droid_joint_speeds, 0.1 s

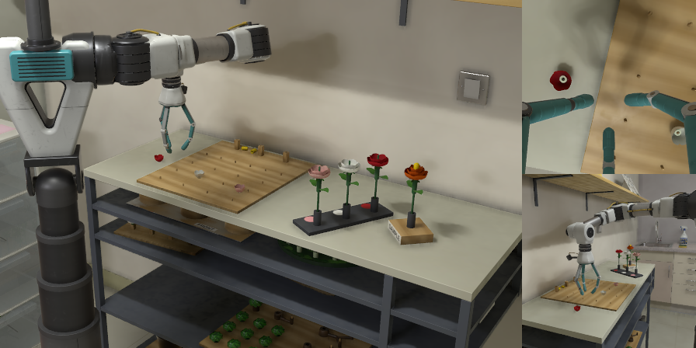R joints 88 64 -105 95 -92 74 3, 493 -333 72, -1 0 -100, -88 -48 1, 44, tips 0 -28 200, 25 14 200, -25 14 199. Torso joints 443. Base. Camera -1778 -198 927, 91 -17 -39, -18 -98 1

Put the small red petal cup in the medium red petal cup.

[-0.12, -0.39, 0.05, -0.42, 0.04, -0.06, -0.03, 0.75, 0.000, 0.000, 0.000, 0.000, 0.000, 0.000, 0.000, 0.000, 0.000, 0.000, 0.000, 0.000, 0.00]
